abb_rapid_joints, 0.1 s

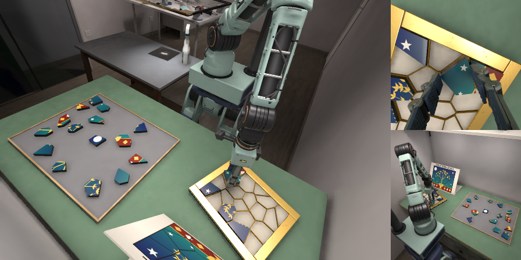R joints -53 40 -15 115 21 27 91, 359 289 58, 0 1 -100, -93 -38 -1, 53. Torso joints 405. Base. Camera 754 327 628, -62 -33 -71, -56 82 11
MoveAbsJ [-53.5,40.0,-14.7,115.3,21.4,26.8,90.9], vmax, fine, tool0;
g_MoveTo 52.5;
Set_torso [405.4];
Set_base [0.0,0.0,0.0];

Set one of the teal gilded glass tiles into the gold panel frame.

MoveAbsJ [-53.3,40.5,-14.4,115.2,21.6,26.3,90.7], vmax, fine, tool0;
g_MoveTo 47.1;
Set_base [-0.1,0.2,0.0];
